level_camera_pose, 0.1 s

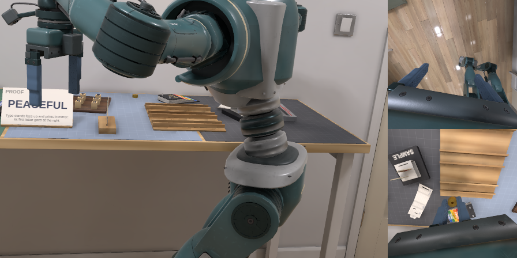R 41 302 1720, 0 100 -1, -89 0 -46, 21. L -240 220 900, 0 100 0, 34 0 94, 110. Base. Camera 1264, 2 29 96, 100 -8 0
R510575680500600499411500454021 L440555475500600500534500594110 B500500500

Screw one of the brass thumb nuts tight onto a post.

R501576687500600500422500438000
